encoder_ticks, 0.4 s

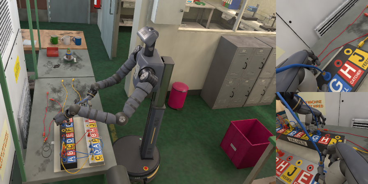R joints 31 3 -52 87 31 -50 49, 499 182 72, -18 64 -74, 95 30 2, 2, tips 21 34 106, 23 57 108, 6 45 62, -10 43 56, -22 42 51. L joints 38 34 -21 73 53 -65 -3, 652 310 76, -4 -17 -99, -98 22 0, 35, tips 13 -13 111, 15 -81 112, 6 -44 74, -10 -40 63, -22 -39 57. Torso joints 780. Base. Camera 430 1573 1237, -18 -81 -55, -98 12 14
2399,2081,1459,3040,2403,1485,2609,2,21,34,106,23,57,108,6,45,62,-10,43,56,-22,42,51,2478,2440,1804,2881,2651,1303,2010,35,13,-13,111,15,-81,112,6,-44,74,-10,-40,63,-22,-39,57,780,0,0,2048

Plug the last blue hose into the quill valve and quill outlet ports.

2396,2082,1459,3043,2400,1485,2610,0,22,44,101,20,47,101,6,45,62,-11,43,56,-22,42,51,2522,2478,1826,2913,2675,1249,2010,35,15,-12,110,15,-82,112,6,-44,74,-10,-40,66,-21,-40,59,780,0,0,2048
